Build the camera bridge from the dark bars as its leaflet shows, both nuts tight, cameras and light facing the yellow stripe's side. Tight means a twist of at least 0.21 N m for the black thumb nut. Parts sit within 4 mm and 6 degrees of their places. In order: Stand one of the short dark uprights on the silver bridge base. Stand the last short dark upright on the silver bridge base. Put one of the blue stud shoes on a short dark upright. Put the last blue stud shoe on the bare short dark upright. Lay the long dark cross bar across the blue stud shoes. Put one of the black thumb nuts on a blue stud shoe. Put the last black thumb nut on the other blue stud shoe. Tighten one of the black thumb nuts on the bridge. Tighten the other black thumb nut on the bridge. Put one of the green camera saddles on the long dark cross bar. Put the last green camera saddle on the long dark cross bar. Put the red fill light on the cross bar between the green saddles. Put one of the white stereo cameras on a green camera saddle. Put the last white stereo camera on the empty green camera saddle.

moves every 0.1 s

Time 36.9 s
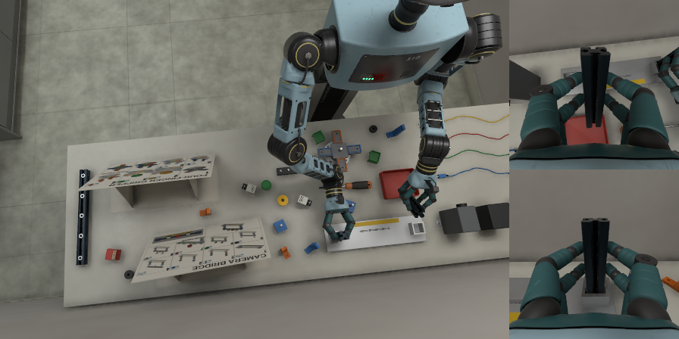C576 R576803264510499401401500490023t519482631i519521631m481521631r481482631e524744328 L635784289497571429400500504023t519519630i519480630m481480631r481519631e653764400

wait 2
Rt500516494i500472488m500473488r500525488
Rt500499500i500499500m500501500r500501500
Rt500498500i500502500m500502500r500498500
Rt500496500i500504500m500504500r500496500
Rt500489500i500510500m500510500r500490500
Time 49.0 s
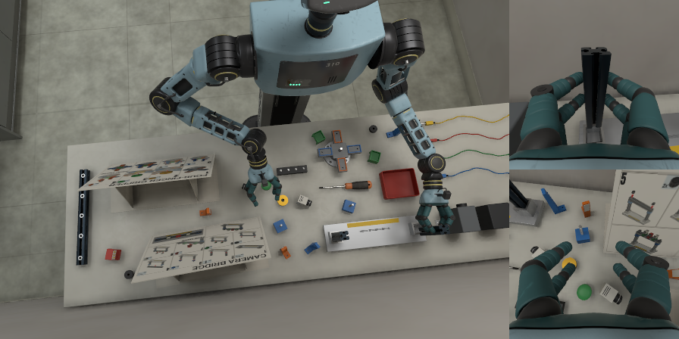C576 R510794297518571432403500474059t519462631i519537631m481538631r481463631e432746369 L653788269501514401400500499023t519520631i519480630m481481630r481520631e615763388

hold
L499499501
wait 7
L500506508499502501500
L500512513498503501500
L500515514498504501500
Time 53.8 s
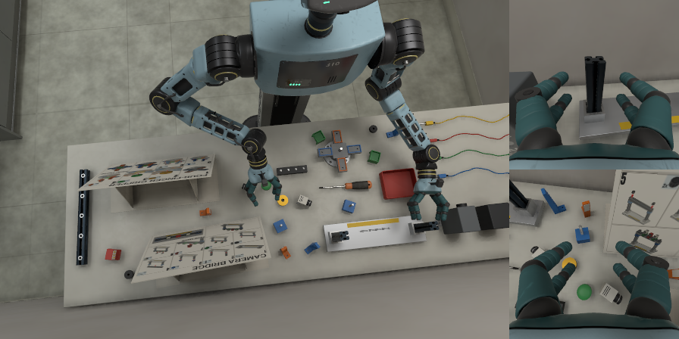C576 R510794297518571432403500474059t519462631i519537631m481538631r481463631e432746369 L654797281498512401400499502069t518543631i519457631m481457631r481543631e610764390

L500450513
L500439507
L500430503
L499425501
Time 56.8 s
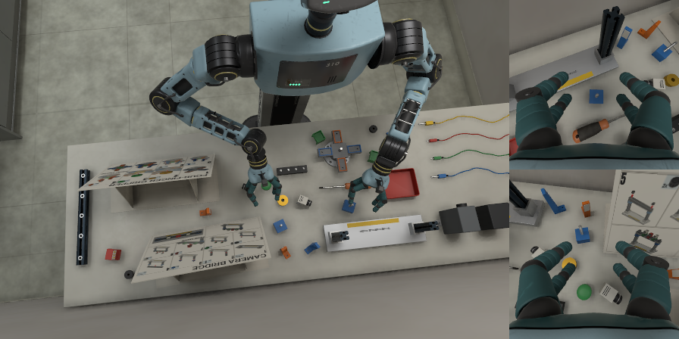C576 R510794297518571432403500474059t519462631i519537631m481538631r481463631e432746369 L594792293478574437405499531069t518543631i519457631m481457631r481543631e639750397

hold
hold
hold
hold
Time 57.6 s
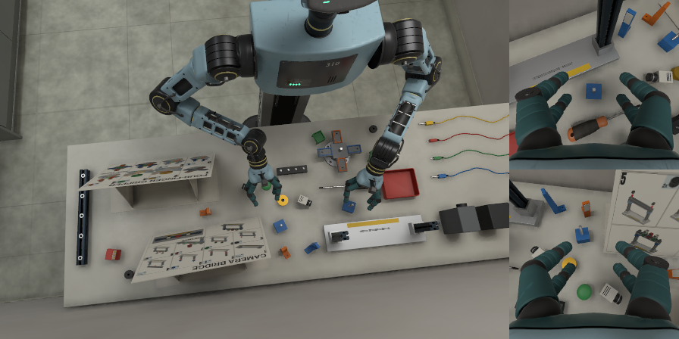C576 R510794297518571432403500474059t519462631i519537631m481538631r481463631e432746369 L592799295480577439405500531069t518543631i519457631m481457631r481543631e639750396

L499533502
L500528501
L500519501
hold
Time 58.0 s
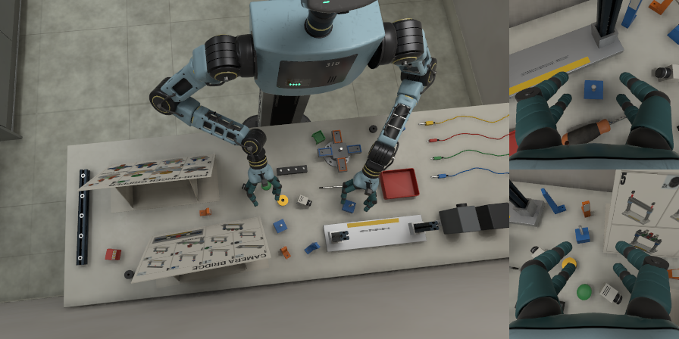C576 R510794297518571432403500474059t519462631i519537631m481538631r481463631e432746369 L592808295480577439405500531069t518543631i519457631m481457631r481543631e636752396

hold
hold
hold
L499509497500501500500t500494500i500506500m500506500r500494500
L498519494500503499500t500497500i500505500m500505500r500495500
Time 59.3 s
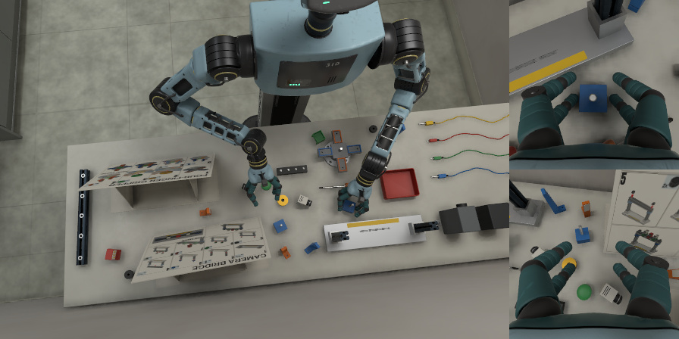C576 R510794297518571432403500474059t519462631i519537631m481538631r481463631e432746369 L591821290479577440406501534049t518533631i519468631m481468631r481532631e631756391

hold
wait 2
Lm500508500r500492500
Lm500510501r500490501
Lm500518496r500482496
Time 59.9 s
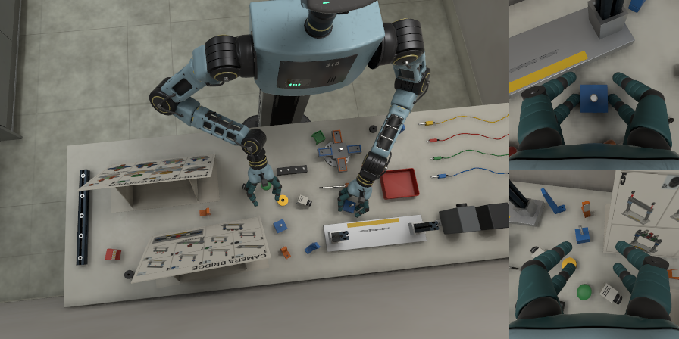C576 R510794297518571432403500474059t519462631i519537631m481538631r481463631e432746369 L591821290479577440406501534049t518533631i519468631m481472631r481527631e632756390

Lm500518495r500482495
Lm500518495r500482495
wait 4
L500494502
L500488503
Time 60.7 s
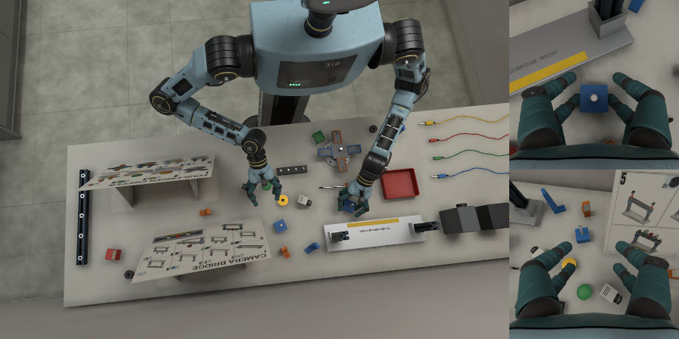C576 R510794297518571432403500474059t519462631i519537631m481538631r481463631e432746369 L591821290479577439406501534049t518533631i519468631m481474631r481526631e632756390

L501478504
L503470505
L508462504500498500500
L515456502501496500500
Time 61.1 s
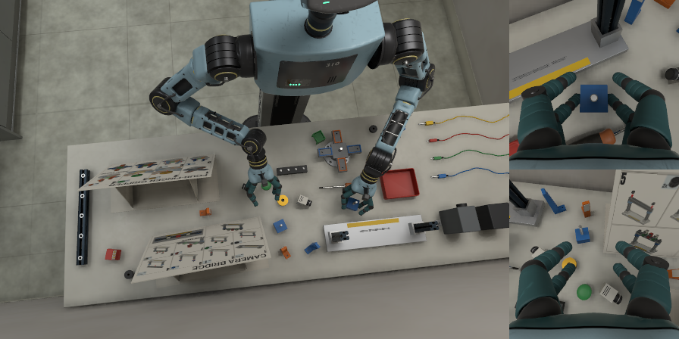C576 R510794297518571432403500474059t519462631i519537631m481538631r481463631e432746369 L593811291480577439405501533049t518533631i519468631m481474631r481526631e635754392

L527451498501493500500
L538447495501491500500
L548445493500489500500e528476501
L555446492500488500500
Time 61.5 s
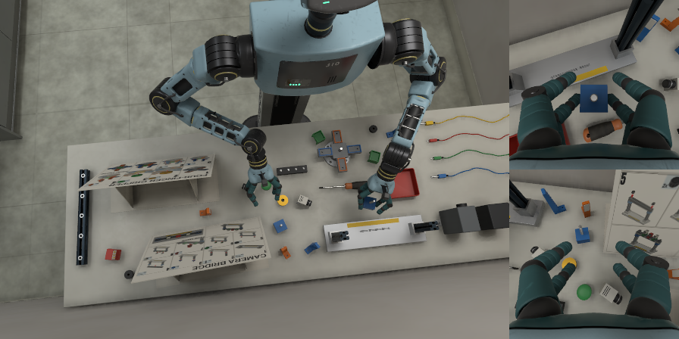C576 R510794297518571432403500474059t519462631i519537631m481538631r481463631e432746369 L605795290486577438403500523049t518533631i519468631m481474631r481526631e641749394

L561450491500488500500
L565454490500488500500
L568459489500487500500
L570465489500487500500
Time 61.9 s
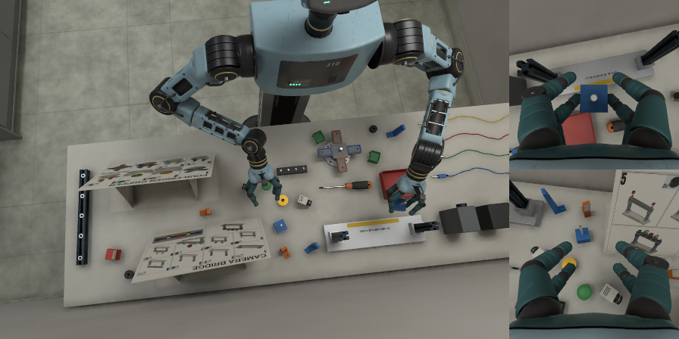C576 R510794297518571432403500474059t519462631i519537631m481538631r481463631e432746369 L625781286493578437400500510049t518533631i519468631m481474631r481526631e650740394

L570475489499486499500e514481499
L568485490499486499500e510486498
L559495492499486499500e505493497
L547503494499488500500
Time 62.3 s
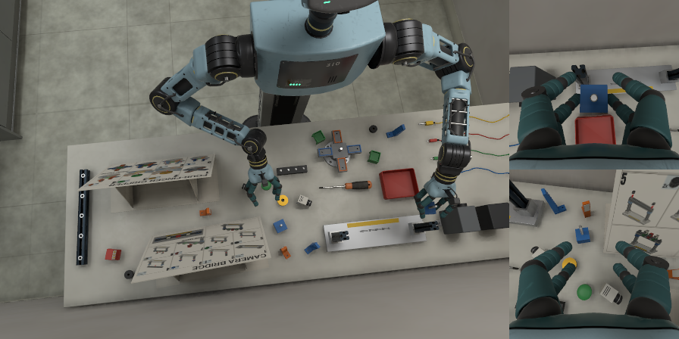C576 R510794297518571432403500474059t519462631i519537631m481538631r481463631e432746369 L647776282503577437400500495049t518533631i519468631m481474631r481526631e654734393

L530505496499491500500
hold
hold
hold
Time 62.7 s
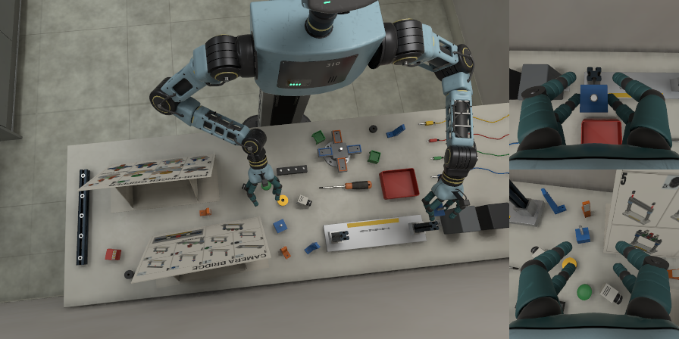C576 R510794297518571432403500474059t519462631i519537631m481538631r481463631e432746369 L652777281506577436401499489049t518533631i519468631m481474631r481526631e654735393

L499499501500500499500
hold
hold
L501500489
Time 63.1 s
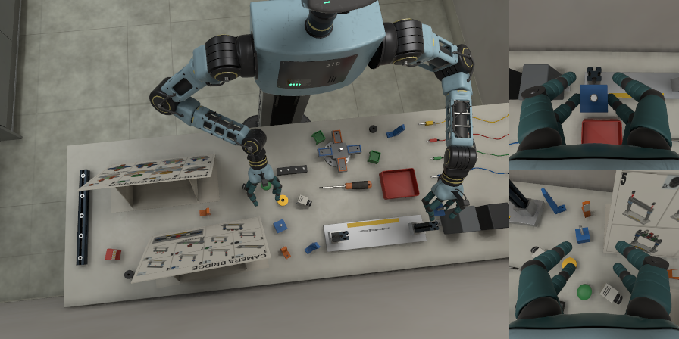C576 R510794297518571432403500474059t519462631i519537631m481538631r481463631e432746369 L652777281507577436401500489049t518533631i519468631m481474631r481526631e654735393

L502502478
L503503469
L503504468
L501505475499501499500
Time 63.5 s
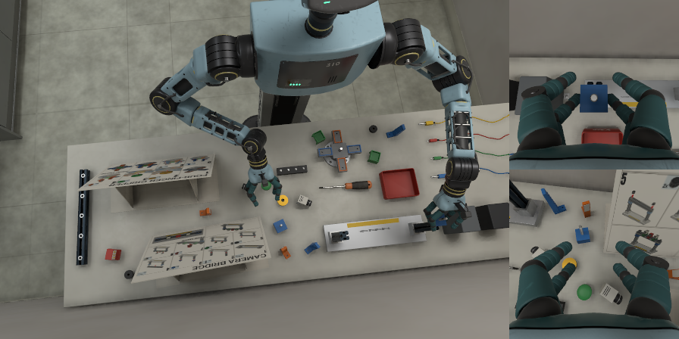C576 R510794297518571432403500474059t519462631i519537631m481538631r481463631e432746369 L653779272507577437401500489049t518533631i519468631m481474631r481526631e652737385

L500507484
L499508493
L499509498
L500509500
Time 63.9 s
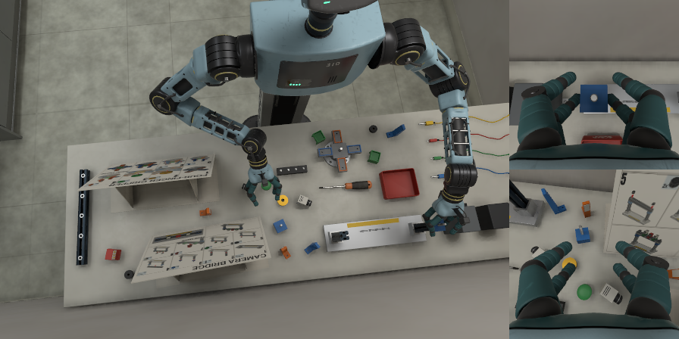C576 R510794297518571432403500474059t519462631i519537631m481538631r481463631e432746370 L653782269507577436400501490049t518533631i519468631m481474631r481526631e651739381

L500508501
L499506501
L499503501
hold
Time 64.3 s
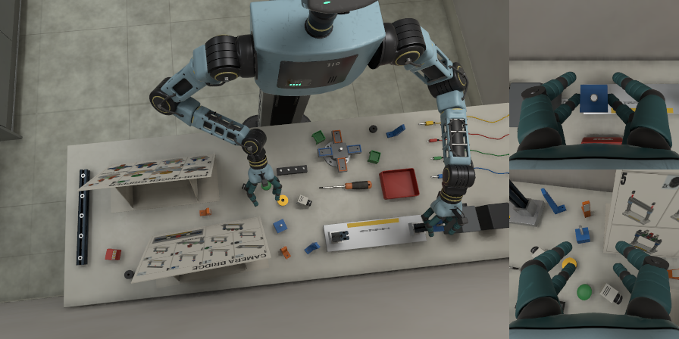C576 R510794297518571432403500474059t519462631i519537631m481538631r481463631e432746370 L653784269507576436400501490049t518533631i519468631m481474631r481526631e650740381

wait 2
L499502501
L499505501
L499508501
L499508501
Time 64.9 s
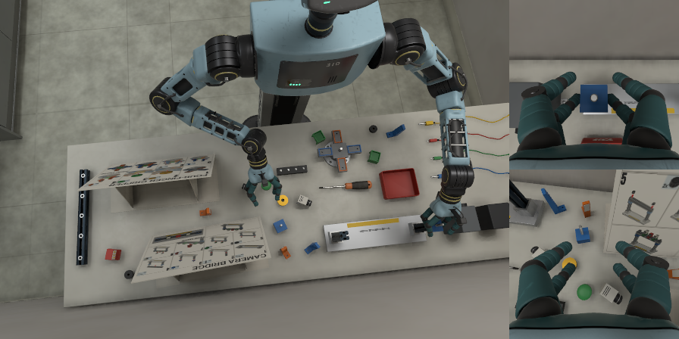C576 R510794297518571432403500474059t519462631i519537631m481538631r481463631e432746369 L653785269507577436400501490049t518533631i519468631m481474631r481526631e650741381

L500506501
L500503501
hold
hold
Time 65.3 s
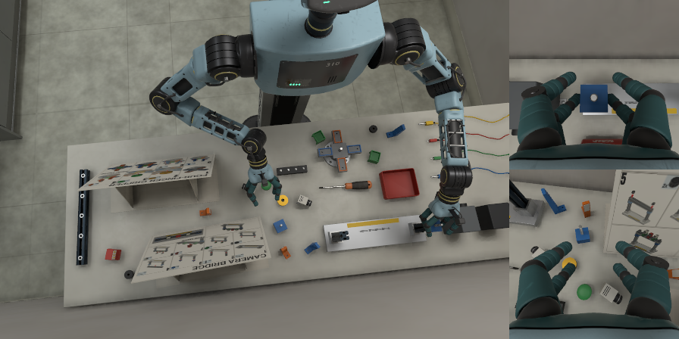C576 R510794297518571432403500474059t519462631i519537631m481538631r481463631e432746369 L653787269507576436400501490049t518533631i519468631m481474631r481526631e649741381

R503489492508502501500 Lm500509498r500491498
R504477482516504502500 Lm500501500r500501500
R492466472524505504500 Lt500502500i500498500m500498500r500502500
R474462468528506504500 Lt500505500i500495500m500496500r500504500
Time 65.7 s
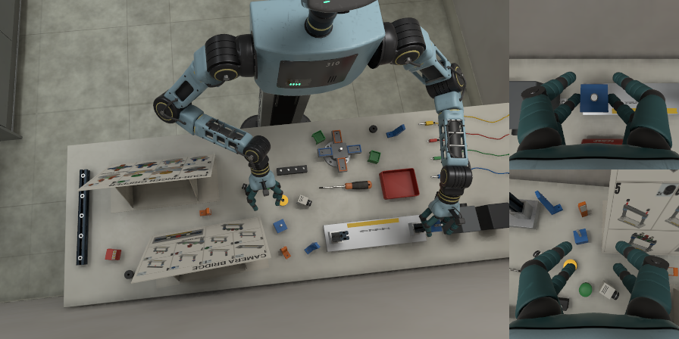C576 R509788291513582444402501479059t519462631i519537631m481538631r481463631e435748363 L654787269507577436400501490050t518534631i519467631m481472631r481528631e649741381

R453463468527505504500 L499495502t500511500i500489500m500485500r500515500
R439466470524505504500e484474469 L498488505t500509500m500483499r500518499
R430470473520504503500 L498478509m500487499r500513499e509489507
R425473475517504503500 L498472513
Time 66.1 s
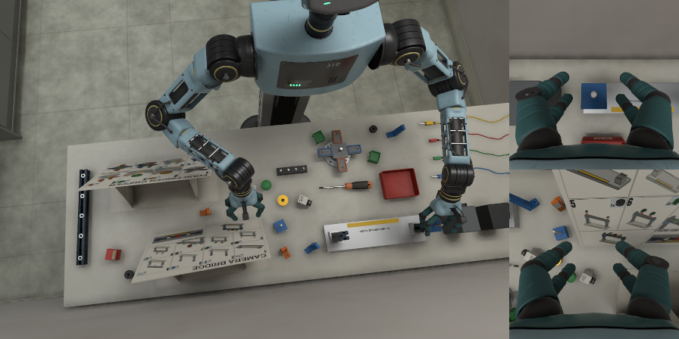C576 R490778282507594466401502485059t519462631i519537631m481538631r481463631e432742352 L653783270507576436400501490069t518543631i519457631m481457631r481543631e650740382

R423477476515504503500 L498471519499502500500m500498500r500501500
R423479477514504503500 L497475527498503500500
R425482478512504503500 L496483539496507501500
R429484481510504503500 L494491549495510501500
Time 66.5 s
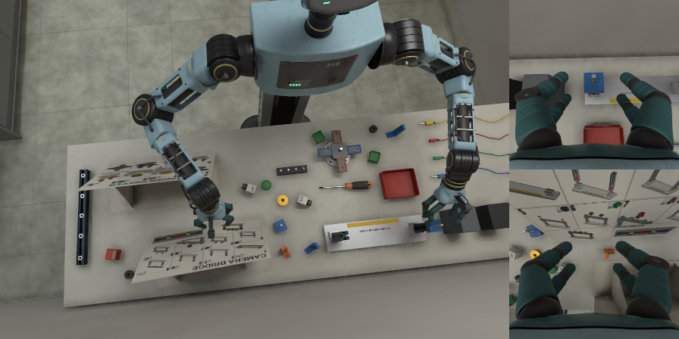C576 R466772274504598480401502489059t519462631i519537631m481538631r481463631e425732350 L652776279504575434400500494070t518543631i519457631m481456631r481544631e654734390

R438486485508503503500 L493496551495511500500
R450489489507502503500 L495498546495509500500
R468493493 L497499532496506500500
hold
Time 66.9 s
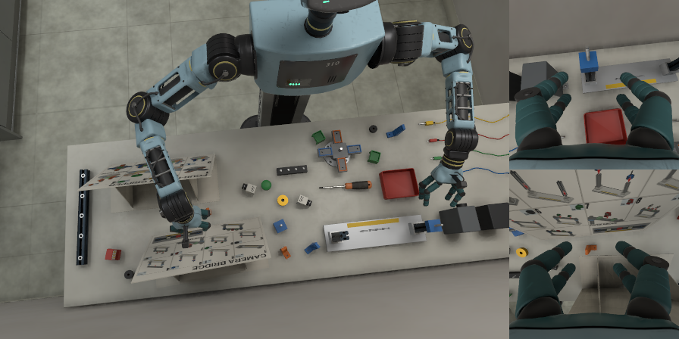C576 R451769271502599488400501491059t519462631i519537631m481538631r481463631e423728348 L651775292497571429400500504070t518543631i519457631m481456631r481543631e653731407

hold
hold
hold
hold
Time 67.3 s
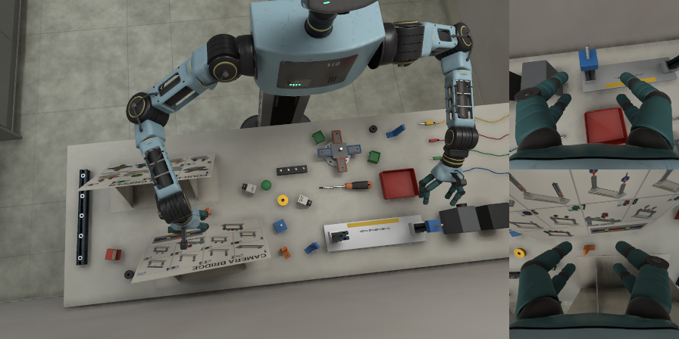C576 R450769271501599488400500491059t519462631i519537631m481538631r481463631e423727348 L651775293497571429400500504070t518543631i519457631m481456631r481543631e652730408

hold
hold
B500498500
B500491500
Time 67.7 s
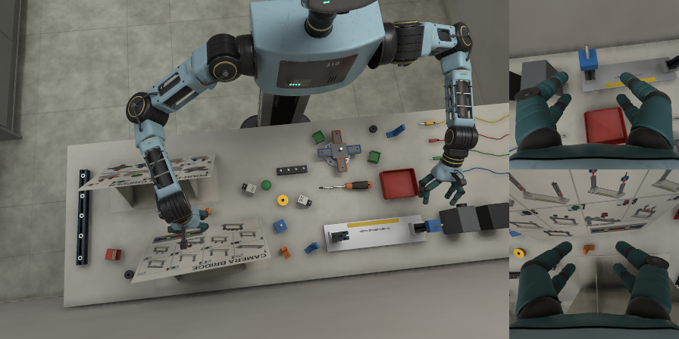C576 R450768271501599488400499491059t519462631i519537631m481538631r481463631e423727348 L651776293497571429400500504070t518543631i519457631m481456631r481543631e652730408

B500481500
B500471500
B500462500
B500454501
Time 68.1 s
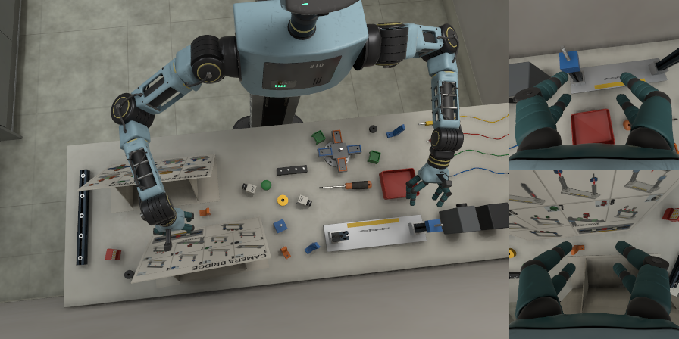C576 R437769269501599488400499491059t519462631i519537631m481538631r481463631e412727347 L637776292497571429400500504070t518543631i519457631m481456631r481543631e641731407

B500447501
B500442500
B500439500
B500436501
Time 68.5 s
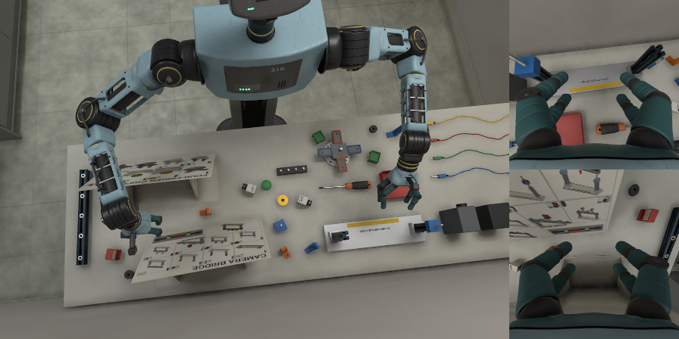C576 R412769266501599488400500491059t519462631i519537631m481538631r481463631e388727344 L613776289497571429400500504070t518543631i519457631m481456631r481543631e617730405

B499435501
B499436501
B500439500
B500443500
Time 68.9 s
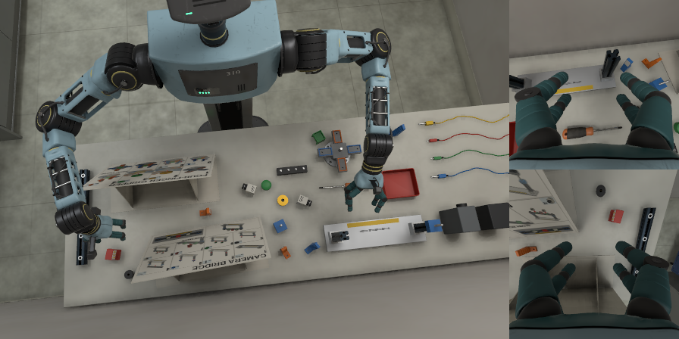C576 R385769264501599488400500491059t519462631i519537631m481538631r481463631e361727341 L585775287497571429400500504070t518543631i519457631m481456631r481543631e590730402

B500449500
B500456501
B500464501
B500474500
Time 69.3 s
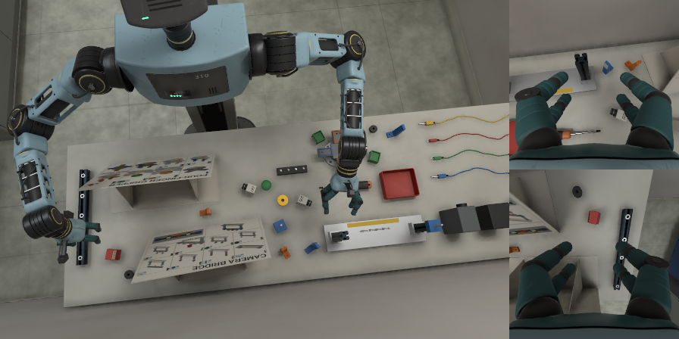C576 R367769261501599488400500491059t519462631i519537631m481538631r481463631e342727339 L568775285497571429400500504070t518543631i519457631m481456631r481543631e571730401

B500484500
B500493500
hold
hold
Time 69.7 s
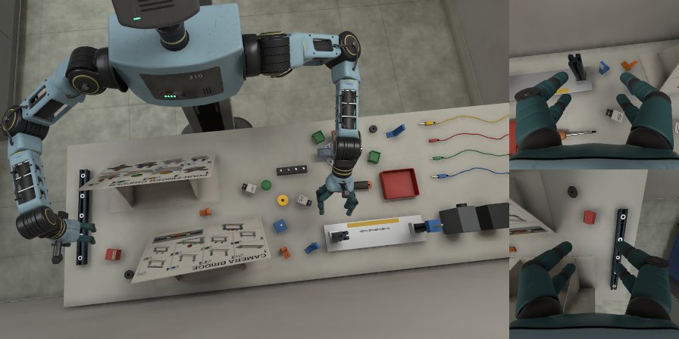C576 R365769261501599488400500490059t519462631i519537631m481538631r481463631e338727338 L566776285497571429400500504070t518543631i519457631m481456631r481543631e566730400

hold
R498500501
hold
hold
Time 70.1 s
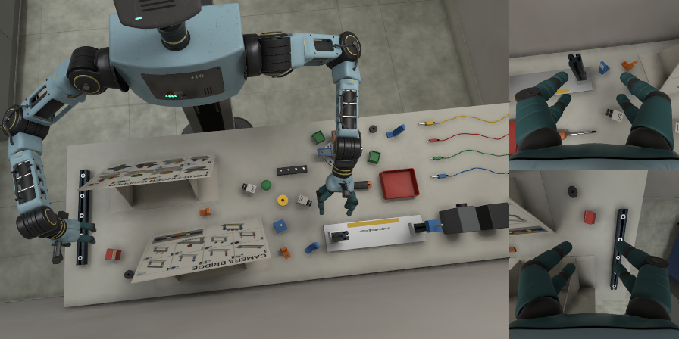C576 R365769261501599488400500491059t519462631i519537631m481538631r481463631e338727338 L566775285497571429400500504070t518543631i519457631m481456631r481543631e566730400

hold
hold
L489509498501508498500
L477519495503517496500
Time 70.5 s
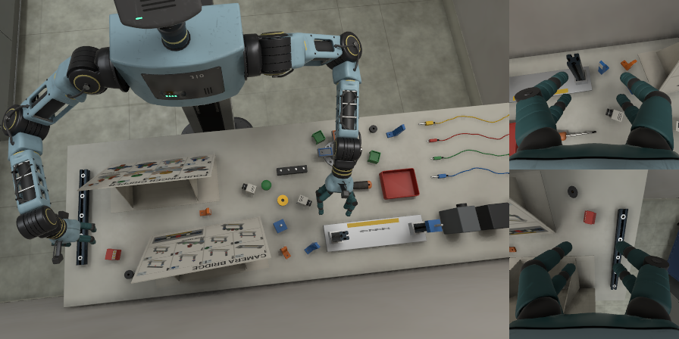C576 R365769261501599488400500491059t519462631i519537631m481538631r481463631e338727338 L564777284495571430400501508070t518543631i519457631m481456631r481543631e567730400

L461532491504527494500
L452540490505535493500
L446547489504540493500e511500457
L445550489502543493500e499518457
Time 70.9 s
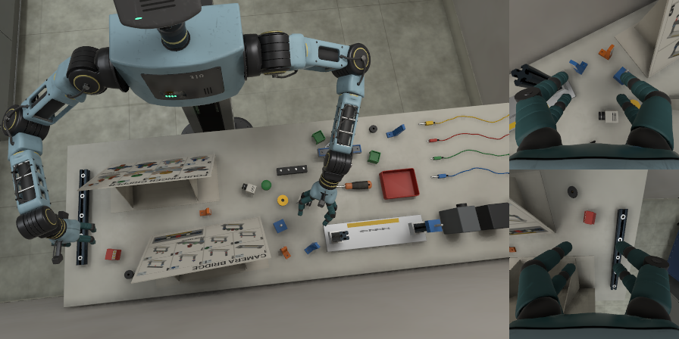C576 R365769261501599488400500491059t519462631i519537631m481538631r481463631e338727338 L549790281476575439410507543071t518544631i519457631m481456631r481543631e571728389

L444549489500544495500
L444547488498543496500
L449539489496538498500
L457531491496531499500
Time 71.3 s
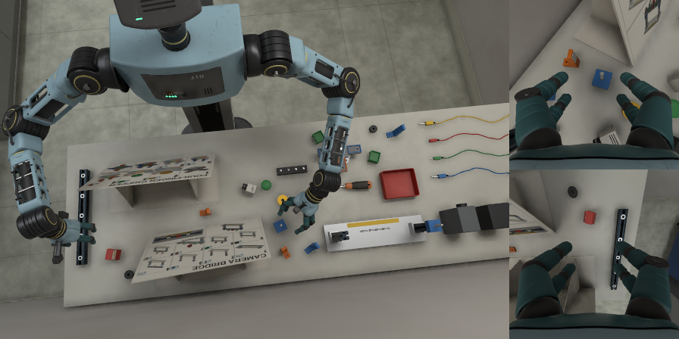C576 R365769261501599488400500491059t519462631i519537631m481538631r481463631e338727338 L532805277456576453438512577071t518544631i519457631m481456631r481543631e566738377

L471519495497520500500
L484510498
hold
hold
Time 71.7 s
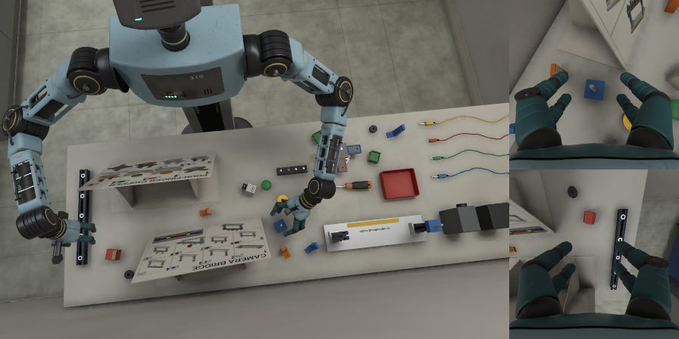C576 R365769261501599488400500491059t519462631i519537631m481538631r481463631e338727339 L526808276450575458448513585071t518544631i519457631m481456631r481543631e562743372

hold
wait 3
L501500501
hold
hold
